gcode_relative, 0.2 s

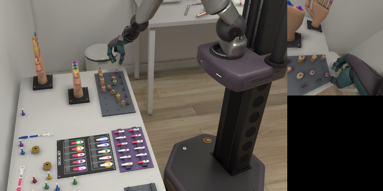R 411 -320 838, -2 0 -100, 53 -85 -1, 20, tips 15 29 125, 23 64 125, 6 65 125, -10 40 66, -21 39 60. Base. Camera 923 955 1629, -37 -72 -58, -89 45 1

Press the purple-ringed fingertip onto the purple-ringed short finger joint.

G91 G1 X0.2 Y-0.1 Z1.6 A-0.1 B-0.1 C10.8 S20.2
